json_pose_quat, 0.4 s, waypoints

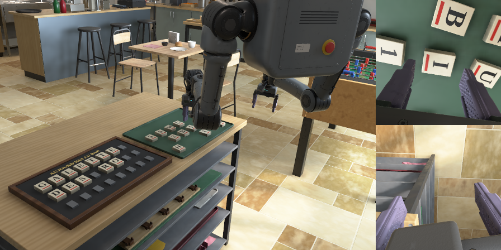R 509 -265 59, 7 0 -100, -67 -74 -5, 94. L 448 162 56, 1 0 -100, 77 63 0, 60. Base. Camera -928 718 688, 85 -33 -41, -34 -94 5
{"right": {"position": [0.509, -0.265, 0.059], "rotation": [0.012, -0.932, 0.360, -0.035], "gripper": 0.094}, "left": {"position": [0.448, 0.162, 0.056], "rotation": [0.003, 0.428, 0.904, 0.000], "gripper": 0.060}, "base": [0.000, 0.000, 0.000]}

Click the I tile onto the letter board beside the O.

{"right": {"position": [0.509, -0.265, 0.058]}, "left": {"position": [0.447, 0.162, 0.027]}}
